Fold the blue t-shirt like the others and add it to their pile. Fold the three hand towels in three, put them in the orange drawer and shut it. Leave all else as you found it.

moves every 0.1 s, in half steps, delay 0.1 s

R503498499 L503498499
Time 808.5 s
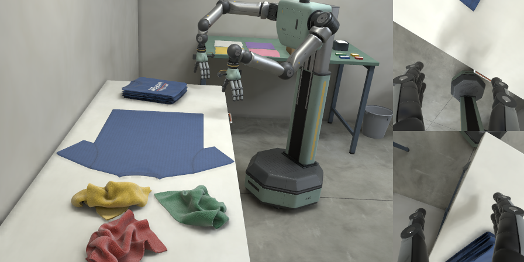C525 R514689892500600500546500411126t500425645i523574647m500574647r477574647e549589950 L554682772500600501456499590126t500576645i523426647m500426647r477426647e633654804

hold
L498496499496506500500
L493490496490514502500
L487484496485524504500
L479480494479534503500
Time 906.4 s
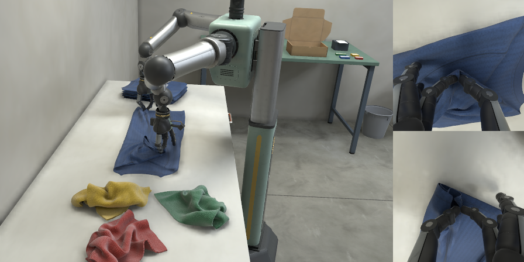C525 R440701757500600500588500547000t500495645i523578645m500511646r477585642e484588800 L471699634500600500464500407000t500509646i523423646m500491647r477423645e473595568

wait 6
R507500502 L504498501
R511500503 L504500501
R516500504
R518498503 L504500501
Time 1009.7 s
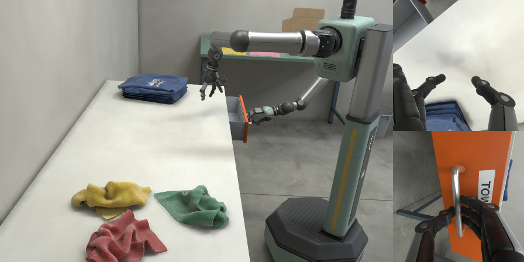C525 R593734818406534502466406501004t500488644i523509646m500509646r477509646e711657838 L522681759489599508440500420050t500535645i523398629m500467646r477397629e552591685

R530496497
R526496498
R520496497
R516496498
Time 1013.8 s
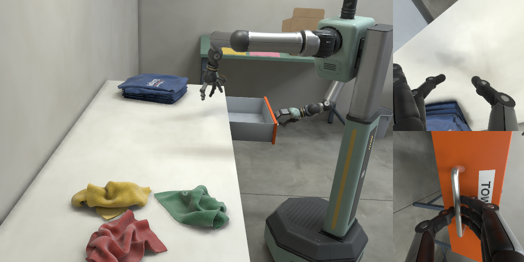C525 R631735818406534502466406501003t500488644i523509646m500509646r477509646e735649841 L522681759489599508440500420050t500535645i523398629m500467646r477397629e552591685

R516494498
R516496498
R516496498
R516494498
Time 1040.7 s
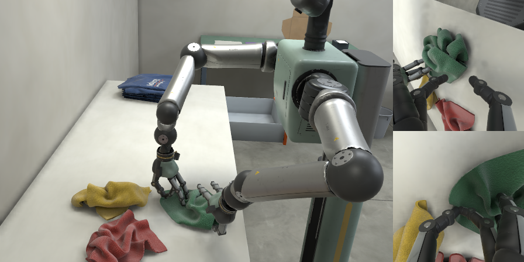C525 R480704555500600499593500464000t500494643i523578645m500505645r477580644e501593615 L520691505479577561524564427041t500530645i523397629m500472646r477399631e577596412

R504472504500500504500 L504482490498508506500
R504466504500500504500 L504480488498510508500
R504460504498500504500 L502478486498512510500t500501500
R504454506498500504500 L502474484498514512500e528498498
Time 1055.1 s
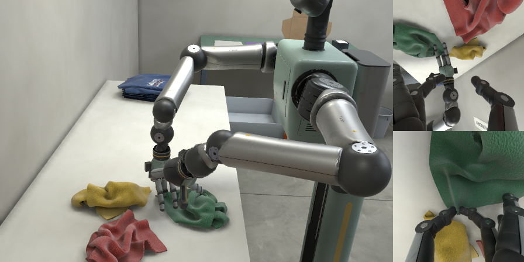C525 R477699550499600500539500408001t500488644i523587641m500507646r477585642e501594611 L484651493463564567407474474050t500534645i523397629m500467646r477399631e580592412

R504454510500500504500
R504448510500500504500i500498501
R506442512498500504500i500498501
R506438516498500504500i500497501
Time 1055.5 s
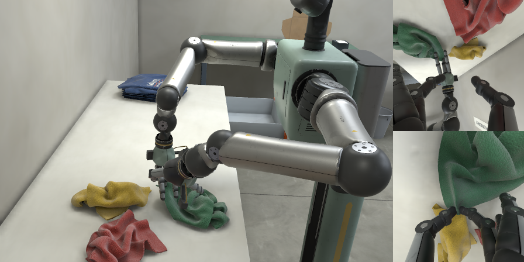C525 R477687552495600499539501408001t500488644i523583643m500507646r477582644e501586617 L484651493463564567407474474050t500534645i523397629m500467646r477399631e580592412

R504436516498500504500i500498501e504456526
R506436518498500506500i500498501e506456526
R506436520496500510500i500497501e508458534
R504436522494502512500i500498501e510460540
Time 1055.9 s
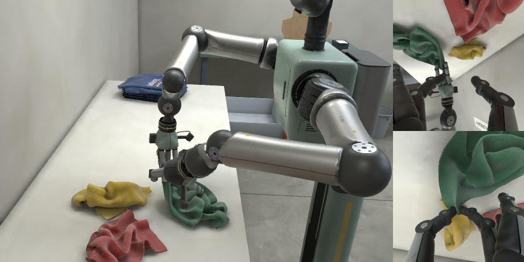C525 R478674555490599496539501408001t500488644i523580644m500507646r477582644e502577625 L484651493463564567407474474050t500534645i523397629m500467646r477399631e580592412

R502438524494502514500i500498501e516442536
R502438528496500514500i500499500e520438534
R502438530496500512500
R502436530494502512500
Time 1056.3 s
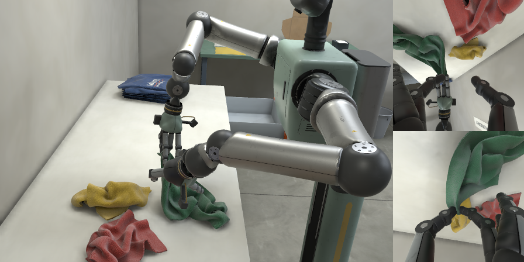C525 R478662560481598493538501408001t500488644i523578645m500507646r477582644e505567631 L484651493463564567407474474050t500534645i523397629m500467646r477399631e580592412

R500438532494502514500
R498440534496502514500
R498440536496502514500
R498438534494502514500
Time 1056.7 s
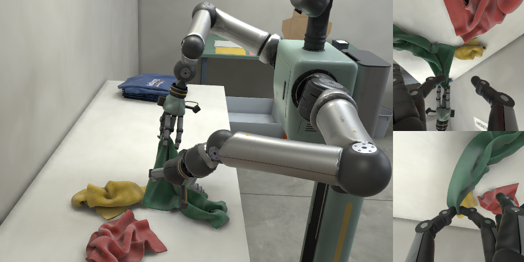C525 R477649567471595490537502407001t500488644i523578645m500507646r477582644e510560642 L484651493463564567407474474050t500534645i523397629m500467646r477399631e580592412

R498440532494500512500e530470544
R494440532496500512500 L502498504
R494438532496502514500 L502498508
R494440530494502514500 L502500516
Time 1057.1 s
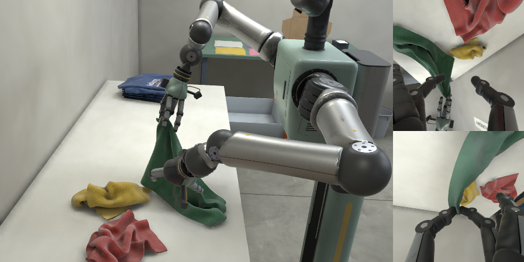C525 R476636573461591487536502407001t500488644i523578645m500507646r477582644e517554652 L484651493463564567407474474050t500534645i523397629m500467646r477399631e580592412

R492440530494502514500 L500498526
R490438530496502512500 L498498534502500500500
R490438528496500512500 L496498540502500502500
R490438526494500512500 L496498544502500502500
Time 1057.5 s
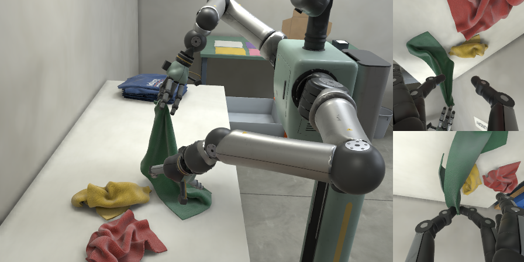C525 R474623579452586484535502406001t500488644i523578645m500507646r477582644e524551660 L484651499463564568407474474050t500534645i523397629m500467646r477399631e577592412

R492438526494502512500e534486532 L496498546502500502500
R490438526494502514500e534486528 L498498546502500502500
R490440526494502514500 L498498546502500502500
R490438526494502512500 L496498546502500502500e464490506
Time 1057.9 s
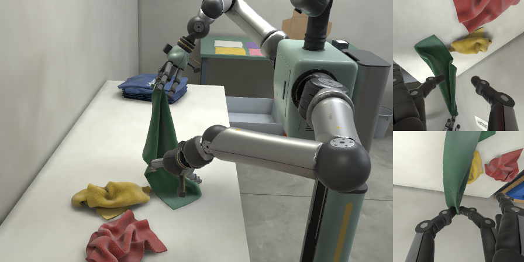C525 R471609584444580481534501406001t500488644i523578645m500507646r477582644e532548667 L483651509462562569407473474050t500534645i523397629m500467646r477399631e570591413

R488440526496500512500 L496498546502500502500e462488508
R488442526496500512500 L496498546502500502500
R488446524496502512500 L498500546504500502500
R490450520496502510500 L498498546
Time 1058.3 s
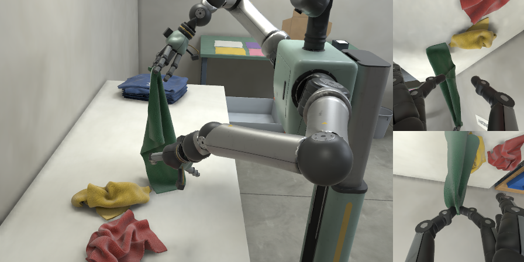C525 R468595590436574478533501406001t500488644i523578645m500507646r477582644e539547674 L482652520462560570408473473050t500534645i523397629m500467646r477399631e561589415

R492456518496500510500 L496498544502500502500
R492460516496500508500 L496498544502500502500
R492466514496502508500 L498498542
R494472512 L498498536502500502500
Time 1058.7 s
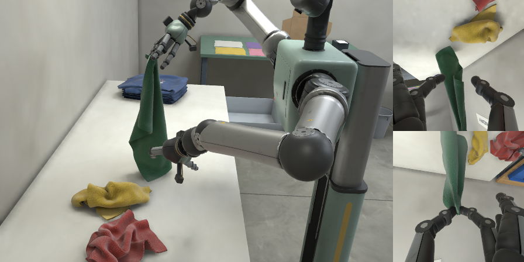C525 R465587593431569477532500405001t500488644i523578645m500507646r477582644e542548677 L481651529461559571408472473050t500534645i523397629m500467646r477399631e553589418

R498478508498500504500e508496504 L498500526
R500482506498500504500e508496504 L500500516
L502498508
hold
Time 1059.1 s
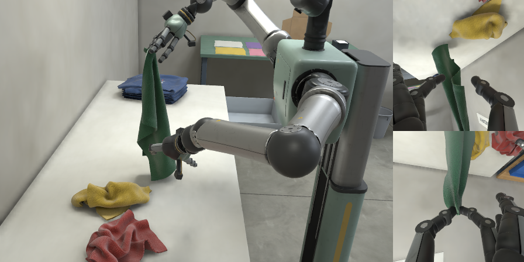C525 R464583595430567476532500405001t500488644i523578645m500507646r477582644e544547678 L480652533461558572408472472050t500534645i523397629m500467646r477399631e549589420

R502498500
hold
hold
hold
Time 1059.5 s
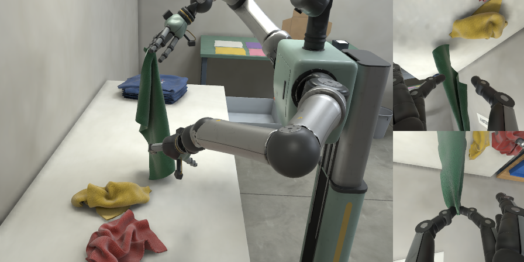C525 R464583595430567476532500405001t500488644i523578645m500507646r477582644e544547678 L480652533461558572408472472050t500534645i523397629m500467646r477399631e549589420

hold
hold
hold
hold
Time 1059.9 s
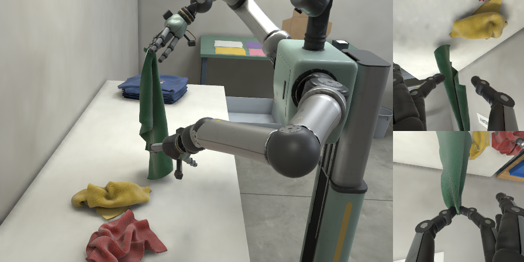C525 R464583595430567476532500405001t500488644i523578645m500507646r477582644e544547678 L480652533461558572408472472050t500534645i523397629m500467646r477399631e549589420

hold
hold
hold
hold
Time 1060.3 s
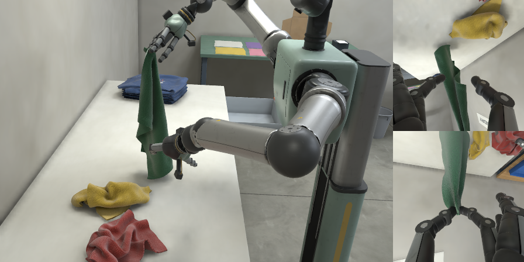C525 R464583595430567476532500405001t500488644i523578645m500507646r477582644e544547678 L480652533461558572408472472050t500534645i523397629m500467646r477399631e549589420

hold
hold
hold
hold
